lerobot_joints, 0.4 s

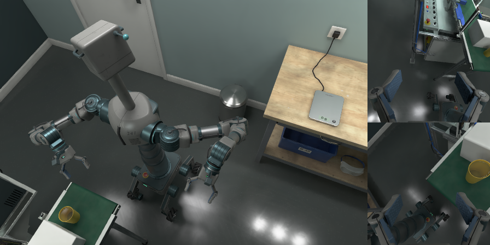R joints 77 40 -35 132 -87 91 42, 379 -67 248, 29 62 -73, 74 -63 -24, 96. L joints 105 133 -53 131 -61 76 13, 232 486 294, 78 -10 -62, 4 -98 21, 96. Torso joints 321. Base. Camera 471 659 1424, -40 -30 -86, -47 88 -9
{"right_j1.pos": 76.8, "right_j2.pos": 39.8, "right_j3.pos": -35.1, "right_j4.pos": 132.3, "right_j5.pos": -87.3, "right_j6.pos": 91.0, "right_j7.pos": 42.3, "right_grip.pos": 100, "left_j1.pos": 105.0, "left_j2.pos": 132.7, "left_j3.pos": -53.3, "left_j4.pos": 130.8, "left_j5.pos": -60.9, "left_j6.pos": 76.4, "left_j7.pos": 13.4, "left_grip.pos": 100, "t1.pos": 321.5, "forward.pos": 0.0, "left.pos": 0.0, "turn_left.pos": 0.0}

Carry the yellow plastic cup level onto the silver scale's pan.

{"right_j1.pos": 75.3, "right_j2.pos": 40.0, "right_j3.pos": -44.6, "right_j4.pos": 127.9, "right_j5.pos": -103.7, "right_j6.pos": 93.4, "right_j7.pos": 45.6, "right_grip.pos": 100, "left_j1.pos": 105.0, "left_j2.pos": 132.7, "left_j3.pos": -53.3, "left_j4.pos": 130.8, "left_j5.pos": -60.9, "left_j6.pos": 76.4, "left_j7.pos": 13.4, "left_grip.pos": 100, "t1.pos": 321.5, "forward.pos": 0.0, "left.pos": 0.0, "turn_left.pos": 0.0}
